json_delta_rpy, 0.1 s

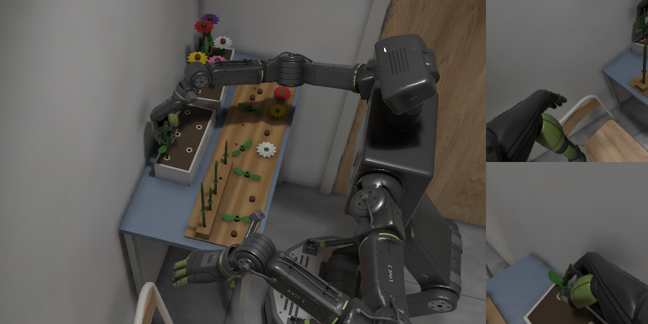R 648 -19 919, -15 39 -91, 95 32 -2, 5, tips 16 32 124, 16 59 126, 7 44 65, -10 42 58, -22 42 52. L 382 448 1071, 0 0 -100, -100 0 0, 96, tips 15 12 123, 21 -106 124, 4 -106 125, -13 -107 122, -28 -104 102. Base. Camera 221 992 2254, 11 -60 -80, -97 -25 5

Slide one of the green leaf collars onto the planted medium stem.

{"right": {"position": {"x": 0.7, "y": -0.2, "z": -2.7}, "grip": 0.00}}
